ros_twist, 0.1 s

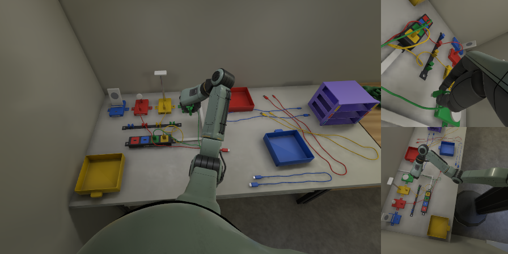R 690 -199 81, 28 -8 -96, 35 93 3, 1, tips 19 41 149, 22 68 151, 8 54 75, -14 52 67. Base. Head -17 51. Camera 103 -22 720, 59 -18 -78, -29 -96 0

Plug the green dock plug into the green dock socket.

twist: {linear: {x: 0.146, y: 0.038, z: -0.028}, angular: {x: 0.16, y: 0.11, z: 0.13}}
gripper: {position: 0.000}
thumb: {thumb_x: 0.000, thumb_y: 0.000, thumb_z: 0.000}
index: {index_x: 0.000, index_y: 0.000, index_z: 0.000}
middle: {middle_x: 0.000, middle_y: 0.000, middle_z: 0.000}
ring: {ring_x: 0.000, ring_y: 0.000, ring_z: 0.000}
cmd_vel: {linear: {x: 0.000, y: 0.000}, angular: {z: 0.00}}
head: {pan: 0.00, tilt: 0.00}
